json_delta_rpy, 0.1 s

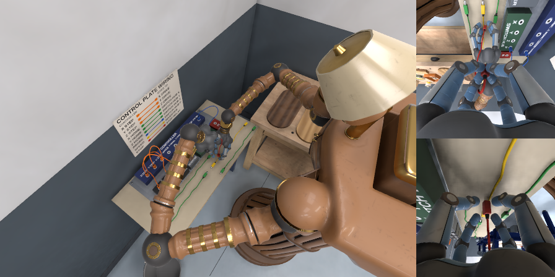R 503 -59 37, -4 44 -90, -77 55 31, 43, tips 0 -31 179, 31 1 179, 0 31 179, -31 0 179. L 513 17 303, -4 -50 -86, 76 55 -36, 9, tips 0 14 177, 15 0 179, 0 -15 178, -14 0 178. Base. Camera 230 510 1221, 28 -46 -84, -86 -50 -1

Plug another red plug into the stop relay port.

{"right": {"position": {"x": -1.4, "y": -0.7, "z": -0.5}, "rotation": {"roll": -1.0, "pitch": -0.7, "yaw": 3.2}}, "left": {"grip": 0.00}}
